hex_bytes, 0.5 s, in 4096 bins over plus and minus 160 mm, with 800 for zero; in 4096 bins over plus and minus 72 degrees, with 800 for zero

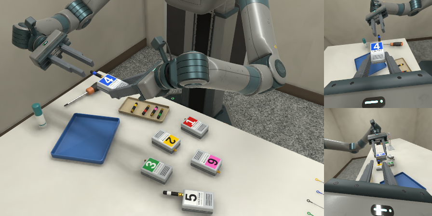R -236 495 767, 85 16 -50, -52 32 -79, 33. L -122 510 683, -74 52 43, 50 0 87, 49. Camera 702, 0 65 76, 100 0 0

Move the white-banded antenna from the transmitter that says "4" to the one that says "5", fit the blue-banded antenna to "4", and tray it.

8027F36EA7FC7FF2F89286BA5E3AD694F75071BB07
